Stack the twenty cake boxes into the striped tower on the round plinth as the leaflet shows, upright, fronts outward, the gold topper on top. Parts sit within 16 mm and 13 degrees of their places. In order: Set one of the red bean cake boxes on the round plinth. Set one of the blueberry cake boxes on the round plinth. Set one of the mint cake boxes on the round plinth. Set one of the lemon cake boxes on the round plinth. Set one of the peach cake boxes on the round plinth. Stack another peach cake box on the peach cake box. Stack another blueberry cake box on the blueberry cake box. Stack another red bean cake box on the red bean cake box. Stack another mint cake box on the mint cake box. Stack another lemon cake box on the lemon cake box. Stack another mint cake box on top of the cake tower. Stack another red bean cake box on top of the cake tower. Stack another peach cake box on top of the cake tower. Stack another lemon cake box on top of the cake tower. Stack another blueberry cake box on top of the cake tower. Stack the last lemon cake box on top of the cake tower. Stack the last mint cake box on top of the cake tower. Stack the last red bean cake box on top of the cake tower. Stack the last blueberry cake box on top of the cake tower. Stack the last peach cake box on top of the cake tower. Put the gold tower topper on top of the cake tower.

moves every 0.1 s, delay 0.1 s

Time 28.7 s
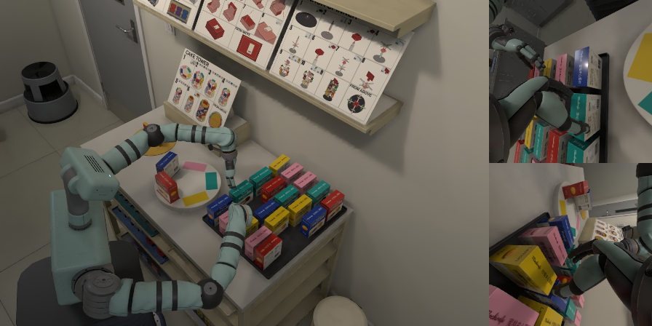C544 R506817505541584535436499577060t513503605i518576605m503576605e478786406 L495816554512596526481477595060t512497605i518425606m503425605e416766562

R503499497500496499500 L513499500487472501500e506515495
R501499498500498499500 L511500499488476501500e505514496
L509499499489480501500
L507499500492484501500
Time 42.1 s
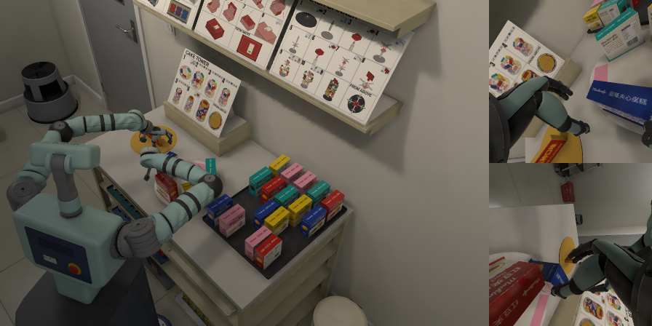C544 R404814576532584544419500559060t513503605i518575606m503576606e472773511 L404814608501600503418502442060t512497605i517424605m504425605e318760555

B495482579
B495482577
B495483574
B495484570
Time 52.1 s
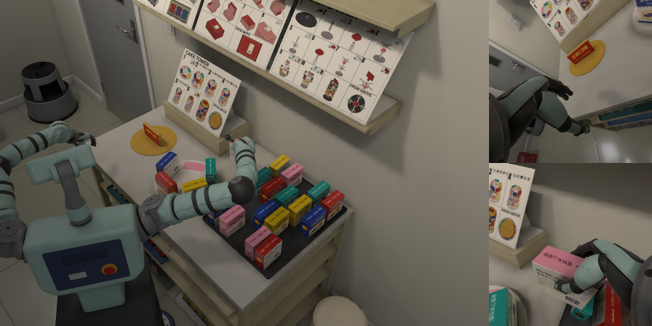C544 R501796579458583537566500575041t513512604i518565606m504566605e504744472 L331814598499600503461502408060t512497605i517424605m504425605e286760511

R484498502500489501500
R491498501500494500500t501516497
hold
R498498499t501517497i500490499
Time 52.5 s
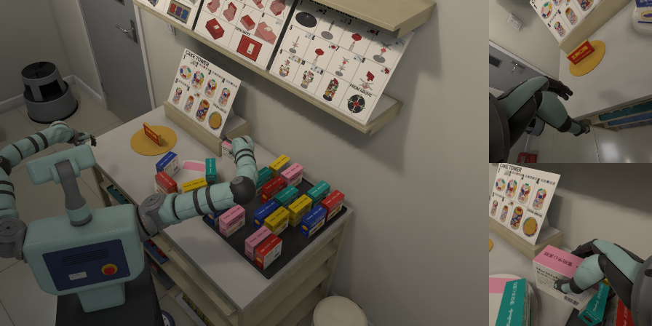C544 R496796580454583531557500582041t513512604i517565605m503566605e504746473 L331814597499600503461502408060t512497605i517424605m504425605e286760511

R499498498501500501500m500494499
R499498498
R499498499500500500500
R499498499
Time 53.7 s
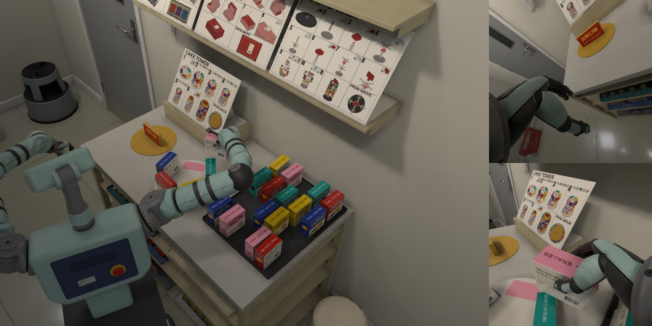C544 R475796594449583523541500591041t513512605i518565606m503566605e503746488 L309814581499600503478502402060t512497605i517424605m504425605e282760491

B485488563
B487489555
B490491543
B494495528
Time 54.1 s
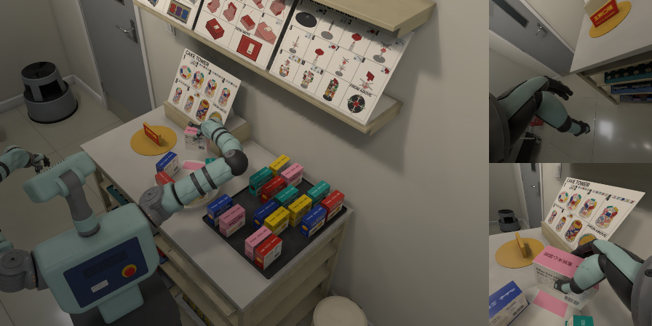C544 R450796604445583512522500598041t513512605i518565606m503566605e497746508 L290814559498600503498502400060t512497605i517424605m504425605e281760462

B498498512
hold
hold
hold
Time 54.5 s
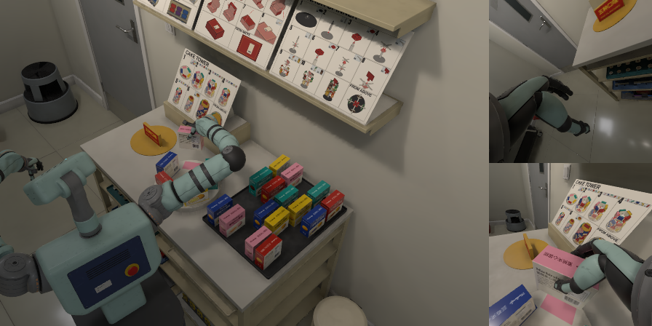C544 R447796605445583511520500598041t513512605i518565606m503566605e496746510 L288814557498600502500502400060t512497605i517424605m504425605e281760460

hold
hold
hold
hold
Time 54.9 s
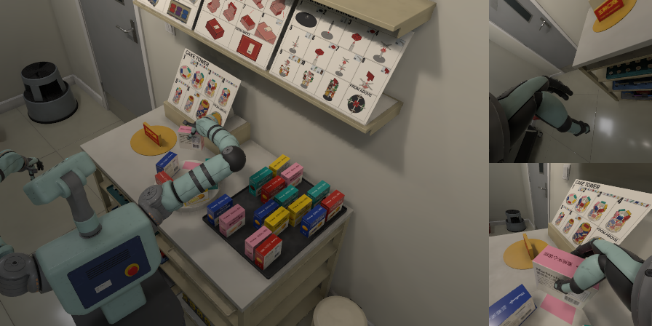C544 R447796605445583511520500598041t513512605i518565606m503566605e496746510 L288814557498600502500502400060t512497605i517424605m504425605e281760460

R500503498
R502509498
R502518498
R501528498
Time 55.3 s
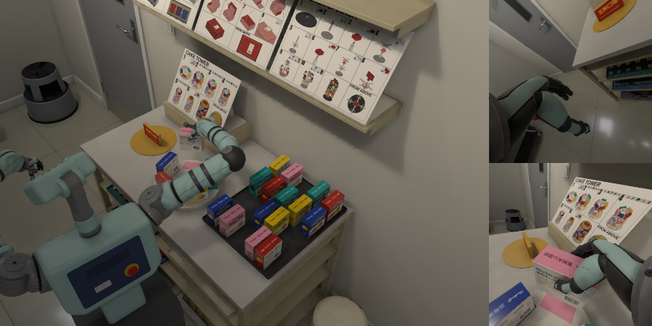C544 R448801605445583511520500598041t513512605i518565606m503566605e496746511 L288814557498600502500502400060t512497605i517424605m504425605e281760460

R500533499499500499500
R499534499
R499532498
R500528498
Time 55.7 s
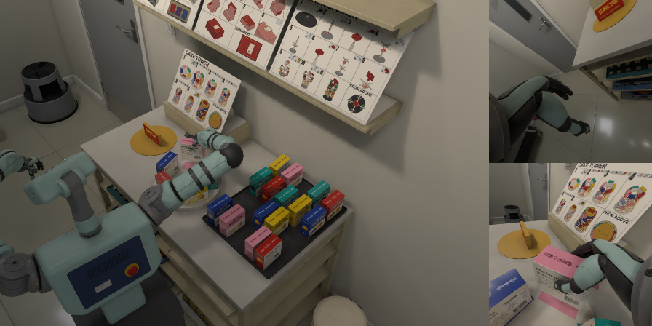C544 R448817605446583510520501598041t513512605i518565606m503566605e494747517 L288814557498600502500502400060t512497605i517424605m504425605e281760460

R501522498
R500517498
R500512499
R500508499
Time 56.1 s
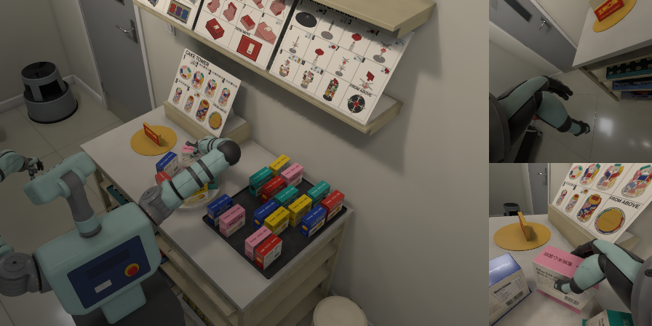C544 R448826605445583510520501598041t513512605i518565606m503566605e492749521 L288814557498600502500502400060t512497605i517424605m504425605e281760460

R500504498
R500501498t501510499i500494499m500496499
R499500498t500503500i500498500m500499500
Rt500499500i500501500m500501500
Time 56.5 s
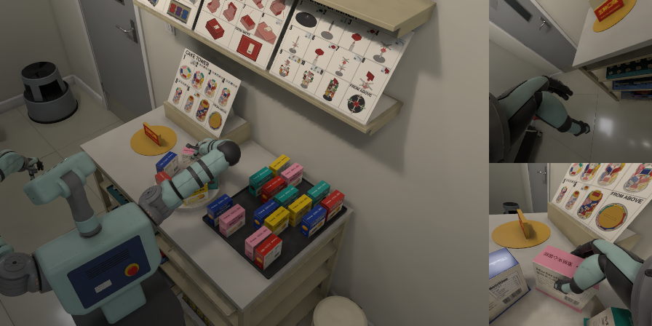C544 R448828605446583510520501598042t513512605i518565606m503566605e492750521 L288814557498600502500502400060t512497605i517424605m504425605e281760460

R500499499t500499500
R500499499t500499500i500502500m500502500
Rt500498500i500503500m500503500
Rt500495500i500506500m500506500
Rt500491500i500508500m500508500
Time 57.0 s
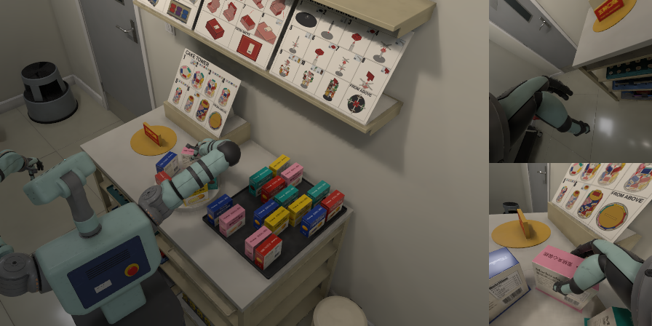C544 R448828605446583510520501598049t513508605i518569606m503570606e492750522 L288814557498600502500502400060t512497605i517424605m504425605e281760460

Rt500494500
Rt500497500
R500496498
R500493498
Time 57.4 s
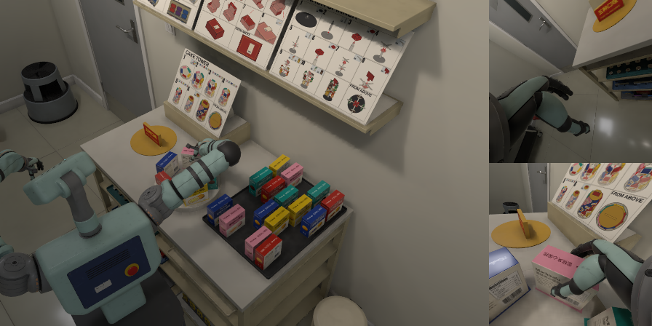C544 R448828605446583510520501598061t513502605i518575606m503576606e492750521 L288814557498600502500502400060t512497605i517424605m504425605e281760460

R500484499
R500475499
R499472498t500501500
R499475498
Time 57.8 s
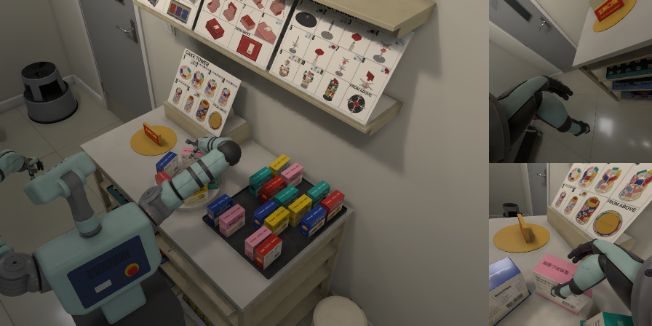C544 R448819605446583510520501598061t513502605i518576606m503576606e493747518 L288814557498600502500502400060t512497605i517424605m504425605e281760460

R499481499
R499487499
R500492499
hold
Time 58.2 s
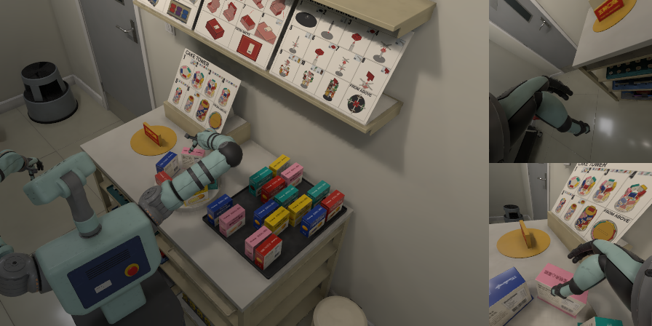C544 R448814605446583510520501598060t513503605i518576606m503576606e494746516 L288814557498600502500502400060t512497605i517424605m504425605e281760460

R500498498
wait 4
R500499499
hold
R500498499
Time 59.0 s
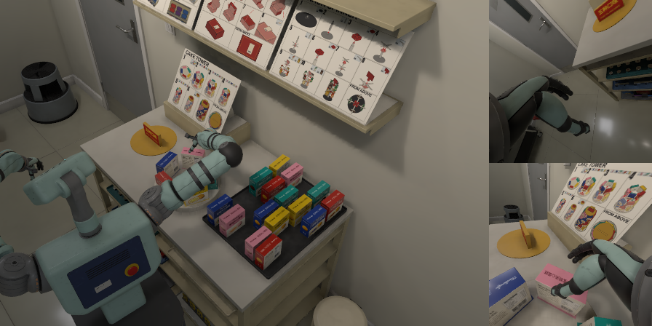C544 R448814605446583510520501598060t513503605i518576606m503576606e494746516 L288814557498600502500502400060t512497605i517424605m504425605e281760460

hold
hold
R505498497501503500500
R512498495501507500500
R525499491499514499500
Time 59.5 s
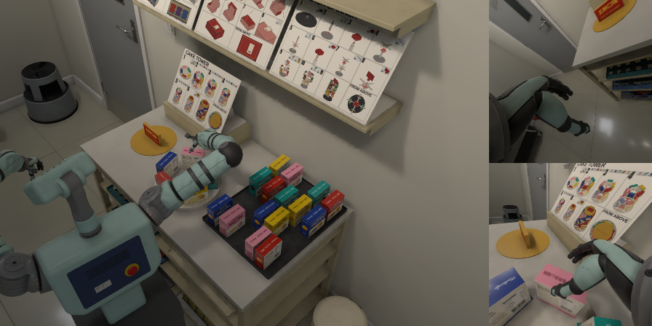C544 R450814605446583513523500597060t513503605i518576606m503576606e494744514 L288814557498600502500502400060t512497605i517424605m504425605e281760460

R540499488499522498500
R550499485499529498500
R556499484499533498500
R559500484499534498500
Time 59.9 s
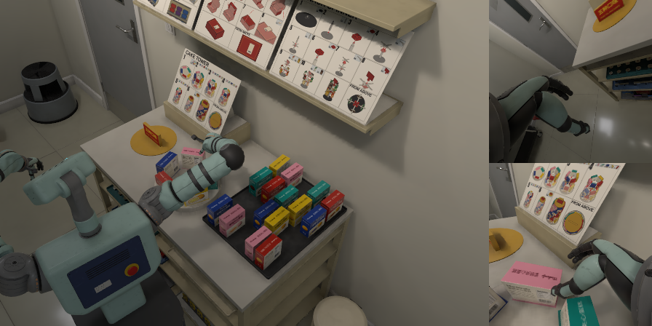C544 R469815600456585529556501583060t513503605i518576606m503576606e497742505 L288814557498600502500502400060t512497605i517424605m504425605e281760460

R559501484498534498500e505502488
R559500484498535498500e502501494
R559500485497535498500e499499500
R559500485497534498500
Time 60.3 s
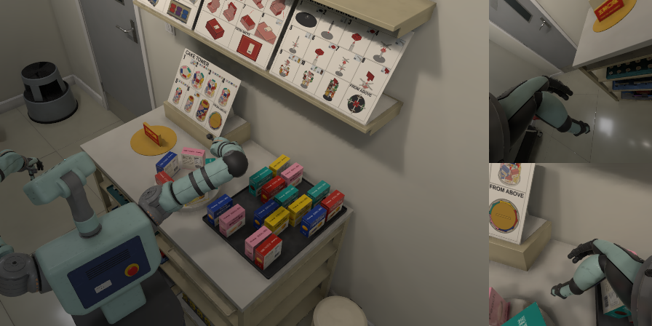C544 R495815595477586545590501544060t513503605i518576606m503576606e498742500 L288814557498600502500502400060t512497605i517424605m504425605e281760460

R558500485497534498500
R559501485497535499500
R559501485497535500500
R558500485497534500500
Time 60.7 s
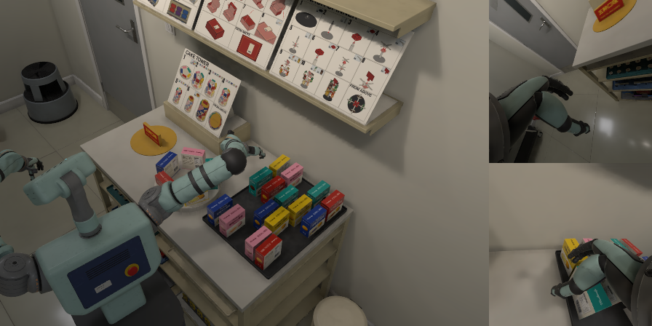C544 R523816589502588547600501494060t513503605i518576606m503576606e496742506 L288814557498600502500502400060t512497605i517424605m504425605e281760460

R557500486496534500500
R553501487497532500500
R547501488498528500500
R539500491498523500500
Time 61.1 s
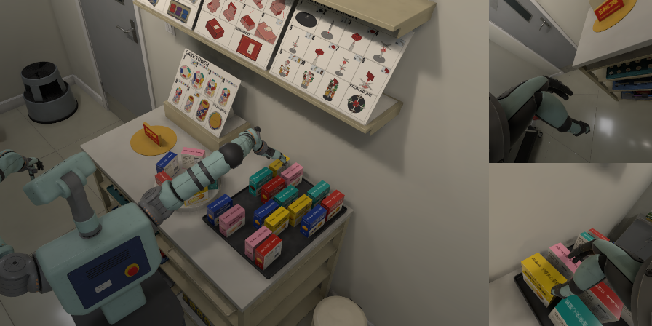C544 R548817584522590537585500448060t513503605i518576606m503576606e493747518 L288814557498600502500502400060t512497605i517424605m504425605e281760460

R531499492498518501500
R521498494499513500500
R512498497500508500500
R505498498500504500500
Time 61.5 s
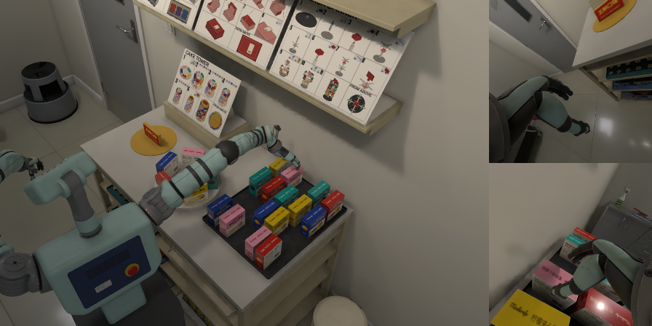C544 R560817581530591528570500429060t513503605i518576606m503576606e489755528 L288814557498600502500502400060t512497605i517424605m504425605e281760460

hold
hold
R500499499
hold
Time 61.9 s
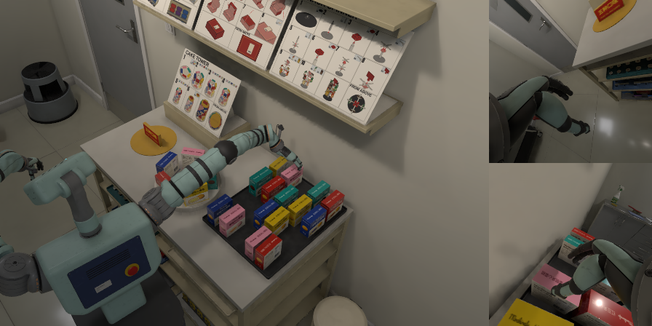C544 R561817581530591528568500427060t513503605i518576606m503576606e489756529 L288814557498600502500502400060t512497605i517424605m504425605e281760460

R499500499t500502500i500498500m500498500
R499505499t500503500i500499500m500499500
R499512498t500512500i499493500m500496499
R499521498t500502500i500499500m500499500
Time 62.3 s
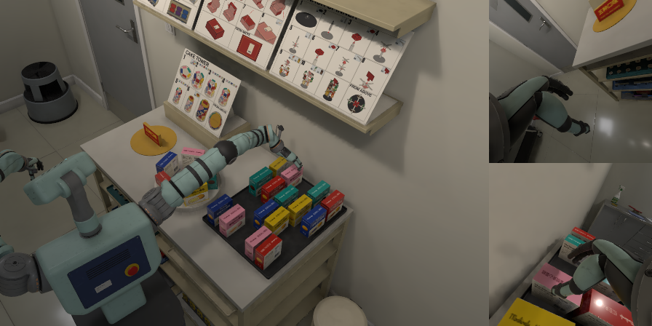C544 R561820581530591528569499427057t513505605i518574606m503575606e488757530 L288814557498600502500502400060t512497605i517424605m504425605e281760460

R499527498500499501500t500508500i500494500m500496500
R500526499t500500499i500499499
R500520498t500498500i500496500m500495500
R499513498i500495500m500495500
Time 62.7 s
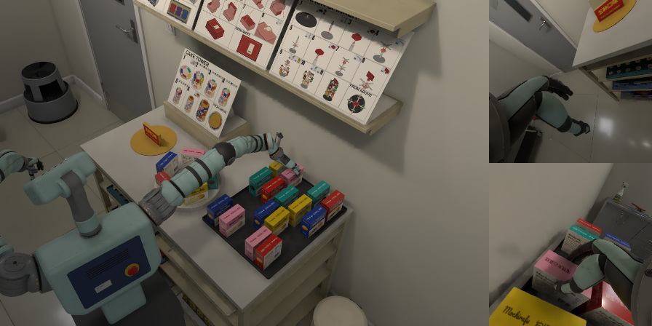C544 R561832581529592528569500428046t513511605i518569605m503571605e486764534 L288814557498600502500502400060t512497605i517424605m504425605e281760460

R499506498m500495500
R500501498t500501500i500498500m500498500
Rt501514499i500493499m500497499
Rt501525495i499486497m500494498
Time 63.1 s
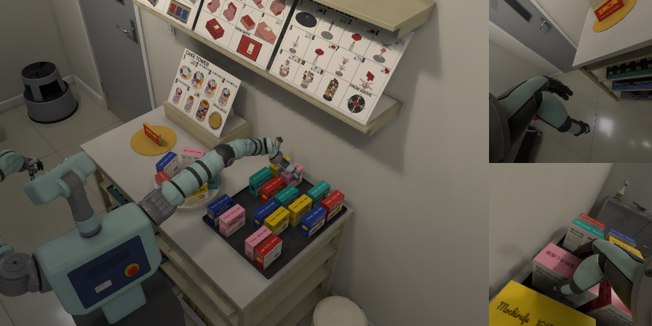C544 R561835581529592528569500428045t513508605i518565606m503566605e486765535 L288814557498600502500502400060t512497605i517424605m504425605e281760460

Rt502531492i499482495m500491497
R499498498t502528493
R499496498t502526494i500481496m501490498
R499490498t501523495i500484497m501491499
